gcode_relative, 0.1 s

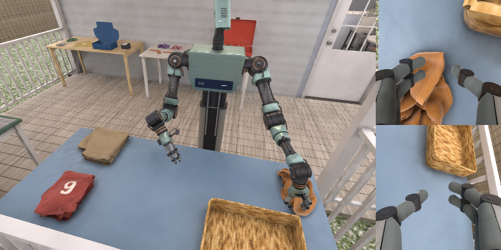R 576 -116 1022, 44 62 -65, 83 0 56, 32, tips 0 -25 145, 12 24 147, -12 24 147. L 600 500 840, 10 22 -97, 16 -97 -20, 39, tips 0 29 145, 12 -28 147, -12 -28 147. Base. Camera 1268 73 1761, -79 -16 -59, -20 98 1

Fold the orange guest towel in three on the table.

T1 G91 G1 X0.0 Y0.0 Z0.0 A0.0 B0.0 C0.0 S32.1
T2 G91 G1 X0.1 Y0.8 Z-2.6 A0.0 B0.0 C0.0 S39.5
